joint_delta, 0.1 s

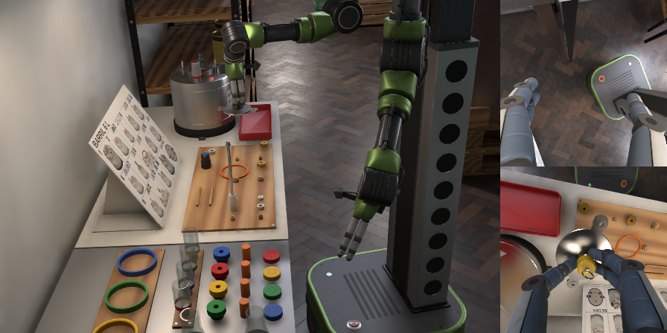R joints -6 -5 98 -36 -94 -88, 428 -240 170, 0 7 -100, -4 100 7, 14, tips 0 -15 145, 12 15 146, -12 17 146. L joints 58 -5 64 15 -107 -8, 240 340 12, 21 -27 -94, -52 -84 12, 126, tips 0 75 145, 12 -74 147, -12 -74 147. Torso joints 817. Base. Camera 670 1498 868, -14 -87 -47, -98 19 -6

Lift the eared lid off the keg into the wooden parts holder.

R472527363507562606486t500515494i500487495m500488495 L500500500500500500500 B500500500
